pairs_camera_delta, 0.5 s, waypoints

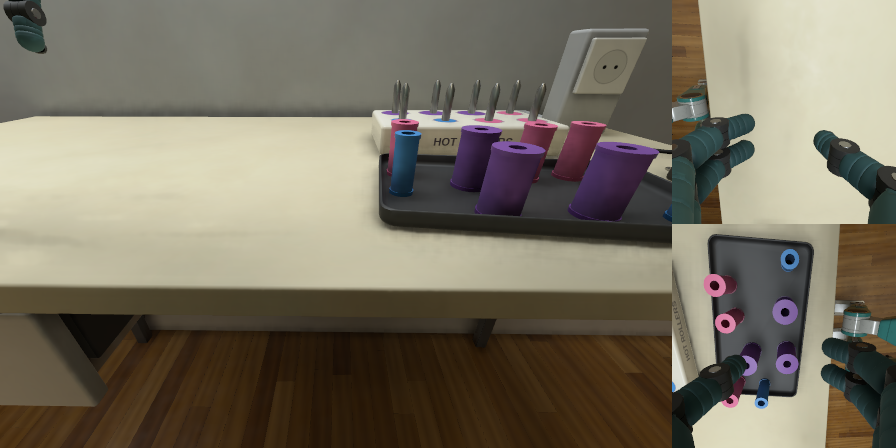R 219 -179 170, 1 87 49, 0 49 -87, 58, tips 0 -38 145, 12 37 146, -12 37 147. L -269 -151 223, 2 87 50, 0 -50 87, 46, tips 0 32 146, 12 -31 147, -12 -31 147. Base. Head 0 30. Camera 929, 0 -87 -50

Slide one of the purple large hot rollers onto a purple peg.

R: position x=+0 y=+0 z=-1 rotation rx=+0.1 ry=+0.0 rz=+0.0 grip=+1 thumb thumb_x=+0 thumb_y=+0 thumb_z=+0 index index_x=+0 index_y=+0 index_z=+0 middle middle_x=+0 middle_y=+0 middle_z=+0 | L: position x=+0 y=+0 z=-1 rotation rx=+0.1 ry=+0.0 rz=+0.0 grip=+1 thumb thumb_x=+0 thumb_y=+0 thumb_z=+0 index index_x=+0 index_y=+0 index_z=+0 middle middle_x=+0 middle_y=+0 middle_z=+0 | base forward=+64 left=-22 turn_left=+0.1 | head pan=+0.1 tilt=-0.1
